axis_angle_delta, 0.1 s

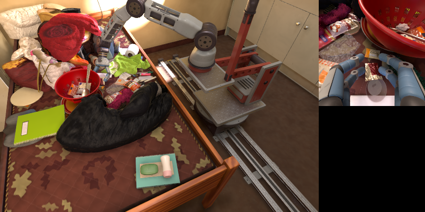R 939 -263 640, 35 59 -73, 91 -39 12, 33, tips 19 -25 147, 18 24 147, -18 24 147, -18 -24 147. Base. Camera 974 846 1504, -26 -62 -74, -92 40 -1

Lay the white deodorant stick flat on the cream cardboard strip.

gripper: 4.6; thumb: 0.0 -0.6 0.0; index: 0.0 0.7 0.0; middle: 0.0 1.0 -0.1; ring: 0.0 -0.8 0.0
base: 0.0 0.0 0.0
